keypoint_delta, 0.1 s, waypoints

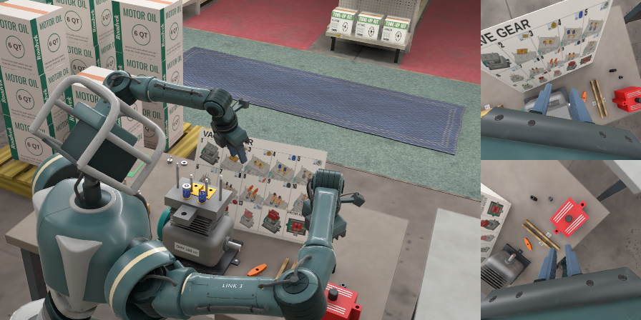R 240 903 1038, 6 99 14, 52 9 -85, 18. L 35 859 1368, 30 93 23, 61 0 -79, 35. Base. Camera 1165, 3 54 84, 100 -5 0

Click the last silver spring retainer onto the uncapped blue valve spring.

R499500500 L421501567500500499500500500 B500500500
